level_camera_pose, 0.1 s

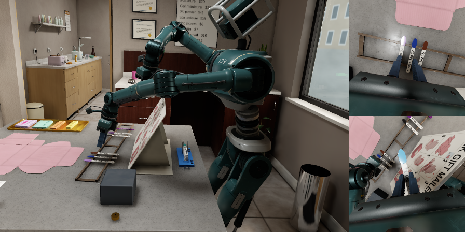R -127 238 1187, -21 96 17, 63 0 78, 12. L -300 452 1090, -27 96 2, 6 0 100, 28. Base. Camera 547, 1 28 96, 100 -5 0
R468559547479596517563500578012 L425613523473596502506500600028 B500500500

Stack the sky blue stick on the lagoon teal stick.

R484556547482596521574499568000 L425616528473596502506500600028
